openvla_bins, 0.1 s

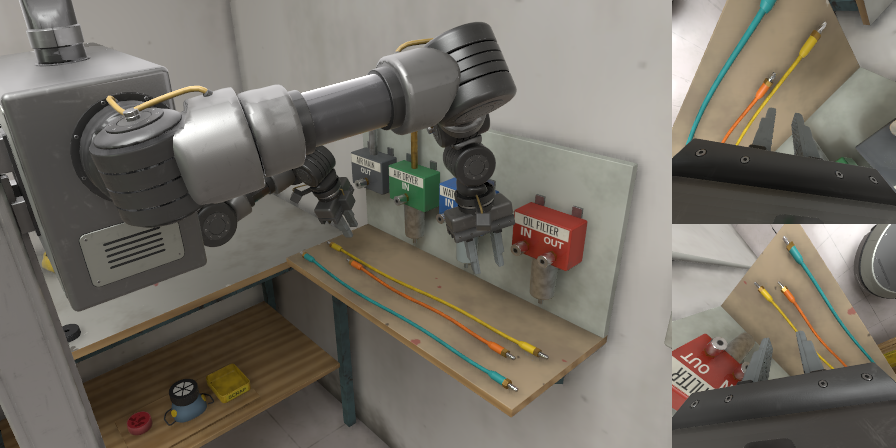R 281 72 1029, 27 86 43, -95 31 -2, 35. L 34 9 1354, 40 67 63, 36 -74 56, 24. Camera 720, -7 -89 -44

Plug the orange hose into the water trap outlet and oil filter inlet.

130 138 131 123 121 125 80 129 134 129 128 130 140 55
